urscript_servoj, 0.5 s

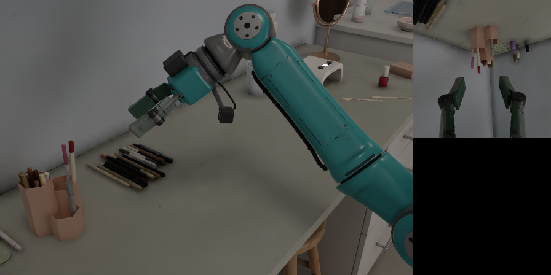R joints 2 28 99 41 -88 140, 1003 132 198, 50 64 -59, -78 62 1, 57. Camera 482 538 533, 58 -65 -50, -74 -67 0
servoj([0.0273, 0.4830, 1.7249, 0.7094, -1.5324, 2.4493])
rq_move(103)

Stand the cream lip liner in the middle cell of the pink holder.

halt
